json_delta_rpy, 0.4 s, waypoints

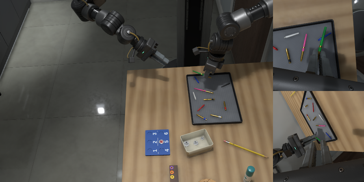R 536 -85 147, 14 81 -57, -18 -55 -82, 13. L 520 101 70, -4 -22 -98, -98 20 -1, 6. Camera 1509 87 1106, -62 -21 -75, -20 97 -10

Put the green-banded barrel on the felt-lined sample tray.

{"right": {"position": {"x": -0.1, "y": -0.2, "z": 0.3}}, "left": {"position": {"x": -16.1, "y": 38.6, "z": -33.2}, "rotation": {"roll": 11.8, "pitch": -2.2, "yaw": -0.6}, "grip": 0.00}}
